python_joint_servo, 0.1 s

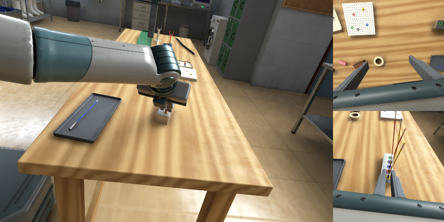R joints 75 34 -84 67 -63 53 -58, 780 -127 55, 18 68 -71, 97 -26 0, 14. L joints 84 31 -64 80 80 -111 46, 699 230 211, 0 0 -100, 0 -100 0, 128. Torso joints 668. Camera 711 -744 381, 10 87 -48, 99 -2 16
right.servo_j([1.307, 0.602, -1.465, 1.168, -1.107, 0.920, -1.008])
right.gripper.move(0.014)
left.servo_j([1.459, 0.542, -1.113, 1.404, 1.396, -1.944, 0.807])
left.gripper.move(0.128)
torso.move(0.668)

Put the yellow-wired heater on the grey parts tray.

right.servo_j([1.304, 0.598, -1.465, 1.164, -1.109, 0.916, -1.011])
